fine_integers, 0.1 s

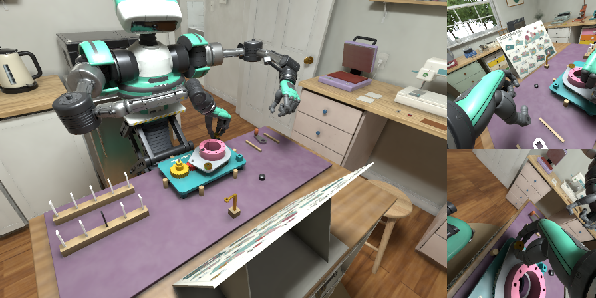R 403 70 103, 1 0 -100, -15 99 0, 18, tips 15 31 124, 24 63 125, 6 64 125, -10 43 56, -22 42 51. L 519 252 178, 1 -47 -88, -88 41 -23, 30, tips 15 -16 107, 16 -78 108, 6 -43 74, -10 -40 66, -21 -39 60. Base. Camera 1005 -380 558, -64 52 -57, 61 79 4
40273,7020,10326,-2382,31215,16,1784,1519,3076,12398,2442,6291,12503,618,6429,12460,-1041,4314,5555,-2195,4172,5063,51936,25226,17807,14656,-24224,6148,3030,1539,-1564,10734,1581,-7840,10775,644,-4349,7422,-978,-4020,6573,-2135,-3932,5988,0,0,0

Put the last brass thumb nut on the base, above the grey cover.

40245,7003,10344,-2386,31218,12,281,1691,4869,11799,2326,5638,12316,575,5378,12008,-1064,4347,5535,-2152,4168,5060,51928,25208,17816,14657,-24224,6149,2992,1536,-1558,10739,1579,-7800,10772,645,-4350,7433,-982,-4020,6513,-2117,-3932,6003,-10,-8,-1
